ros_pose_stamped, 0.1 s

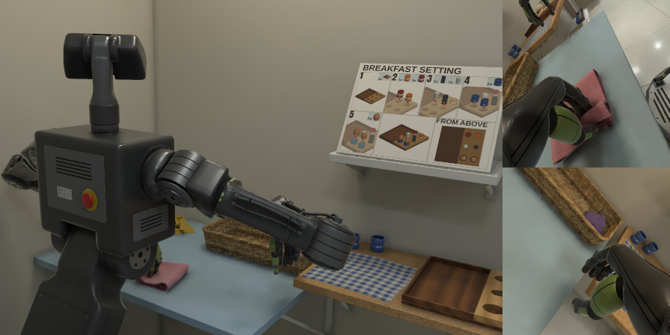R 421 -234 123, 0 1 -100, 96 28 0, 46, tips 15 17 124, 21 77 126, 4 77 125, -12 77 122, -27 79 109. L 308 181 28, 3 -11 -99, -24 97 -11, 18, tips 15 -30 125, 21 -63 126, 4 -62 126, -13 -58 122, -28 -61 109. Base. Camera -708 -872 707, 81 53 -23, 55 -83 2
right_pose: {position: {x: 0.4215, y: -0.2336, z: 0.1231}, orientation: {x: -0.601, y: -0.799, z: -0.003, w: 0.001}}
right_gripper: {position: 0.0456}
right_thumb: {thumb_x: 0.0151, thumb_y: 0.0166, thumb_z: 0.1244}
right_index: {index_x: 0.0207, index_y: 0.0772, index_z: 0.1256}
right_middle: {middle_x: 0.0037, middle_y: 0.0771, middle_z: 0.1250}
right_ring: {ring_x: -0.0121, ring_y: 0.0770, ring_z: 0.1219}
right_little: {little_x: -0.0272, little_y: 0.0793, little_z: 0.1095}
left_pose: {position: {x: 0.3081, y: 0.1813, z: 0.0276}, orientation: {x: -0.121, y: 0.991, z: -0.054, w: 0.007}}
left_gripper: {position: 0.0178}
left_thumb: {thumb_x: 0.0154, thumb_y: -0.0296, thumb_z: 0.1249}
left_index: {index_x: 0.0208, index_y: -0.0631, index_z: 0.1256}
left_middle: {middle_x: 0.0041, middle_y: -0.0618, middle_z: 0.1260}
left_ring: {ring_x: -0.0127, ring_y: -0.0576, ring_z: 0.1222}
left_little: {little_x: -0.0281, little_y: -0.0606, little_z: 0.1090}
base: {forward: 0.0000, left: 0.0000, turn_left: 0.000}

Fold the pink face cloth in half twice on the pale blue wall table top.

right_pose: {position: {x: 0.4214, y: -0.2336, z: 0.1234}, orientation: {x: -0.601, y: -0.799, z: -0.003, w: 0.001}}
right_gripper: {position: 0.0460}
right_thumb: {thumb_x: 0.0150, thumb_y: 0.0167, thumb_z: 0.1244}
right_index: {index_x: 0.0206, index_y: 0.0774, index_z: 0.1247}
right_middle: {middle_x: 0.0037, middle_y: 0.0770, middle_z: 0.1250}
right_ring: {ring_x: -0.0120, ring_y: 0.0767, ring_z: 0.1217}
right_little: {little_x: -0.0271, little_y: 0.0794, little_z: 0.1094}
left_pose: {position: {x: 0.3082, y: 0.1817, z: 0.0271}, orientation: {x: -0.121, y: 0.991, z: -0.054, w: 0.008}}
left_gripper: {position: 0.0000}
left_thumb: {thumb_x: 0.0154, thumb_y: -0.0361, thumb_z: 0.1244}
left_index: {index_x: 0.0208, index_y: -0.0571, index_z: 0.1256}
left_middle: {middle_x: 0.0041, middle_y: -0.0554, middle_z: 0.1255}
left_ring: {ring_x: -0.0127, ring_y: -0.0515, ring_z: 0.1216}
left_little: {little_x: -0.0275, little_y: -0.0556, little_z: 0.1090}
